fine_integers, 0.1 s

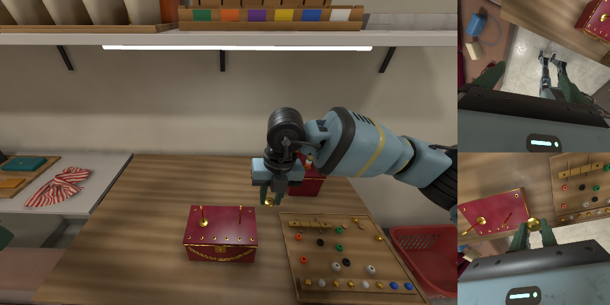R 442 -155 1024, 0 0 -100, -15 -99 0, 28. L 289 301 1205, 0 0 -100, 0 -100 0, 110. Base. Head -7 37. Camera 152 -10 1409, 79 -10 -60, -12 -99 0
44194,-15543,102353,-31293,2354,63,2841,28916,30106,120519,31414,-19,-13,11000,0,0,0,-1208,6497

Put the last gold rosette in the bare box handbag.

44808,-11290,102653,-31261,2337,21,0,28910,30114,120535,31406,-18,-5,11000,3,-3,0,-1224,6500
